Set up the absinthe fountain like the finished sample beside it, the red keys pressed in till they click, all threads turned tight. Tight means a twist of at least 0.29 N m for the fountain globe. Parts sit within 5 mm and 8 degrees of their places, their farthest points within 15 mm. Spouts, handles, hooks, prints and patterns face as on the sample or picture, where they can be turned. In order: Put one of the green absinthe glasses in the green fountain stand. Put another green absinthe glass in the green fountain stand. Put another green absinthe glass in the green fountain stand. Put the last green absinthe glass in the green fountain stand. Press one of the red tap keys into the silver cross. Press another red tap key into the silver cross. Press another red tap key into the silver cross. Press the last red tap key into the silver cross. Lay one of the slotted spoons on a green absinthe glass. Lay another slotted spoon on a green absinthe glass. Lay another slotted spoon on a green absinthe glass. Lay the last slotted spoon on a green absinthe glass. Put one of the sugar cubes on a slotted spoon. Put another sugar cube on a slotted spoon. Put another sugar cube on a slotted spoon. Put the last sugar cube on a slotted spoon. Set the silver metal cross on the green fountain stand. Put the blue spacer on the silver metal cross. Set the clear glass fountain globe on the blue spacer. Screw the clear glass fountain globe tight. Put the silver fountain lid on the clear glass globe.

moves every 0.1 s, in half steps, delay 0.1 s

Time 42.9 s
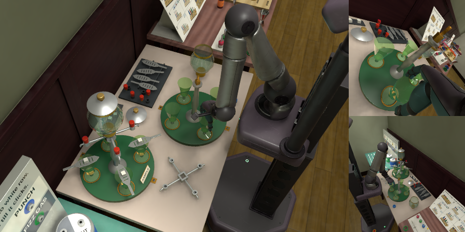C554 R544801463501600501476499597081t515499624i523594626m506595625r490541564l478539558e557666457

R501458502r500500502
Rr500499501
Rr500499501
hold
R503498501
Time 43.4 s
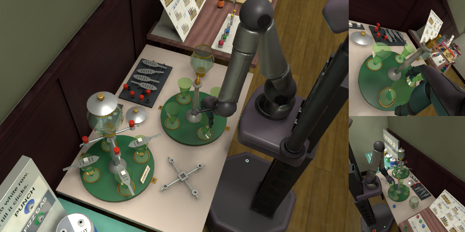C554 R544795463501600501476499597081t515499624i523594626m506595625r490540566l478539559e566660458

hold
R498498501t500506500i500495500m500494500
R473492502500494500500t500512500i500489500m500488500
R443486503500488500500t500512500m500488500
R407480506500482500500t500511500i500490500m500488500
R383476509500478500500t500510500i500489500m500488500
R370478515501474502500t500510500i500489500m500490500
